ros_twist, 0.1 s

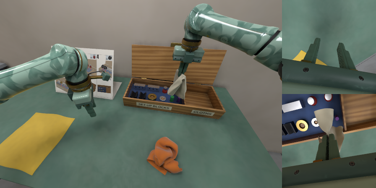R 590 -194 1078, 0 1 -100, -18 -98 -1, 3. L 429 198 1009, -1 1 -100, -95 -32 0, 40. Base. Head 0 43. Camera 163 0 1343, 73 0 -68, 0 -100 0

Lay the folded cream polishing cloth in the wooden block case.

right_twist: {linear: {x: 0.090, y: -0.108, z: -0.011}, angular: {x: 0.01, y: -0.01, z: 0.04}}
right_gripper: {position: 0.000}
left_twist: {linear: {x: 0.000, y: 0.000, z: 0.000}, angular: {x: 0.00, y: 0.00, z: 0.00}}
left_gripper: {position: 0.040}
cmd_vel: {linear: {x: 0.000, y: 0.000}, angular: {z: 0.00}}
head: {pan: 0.00, tilt: 0.00}
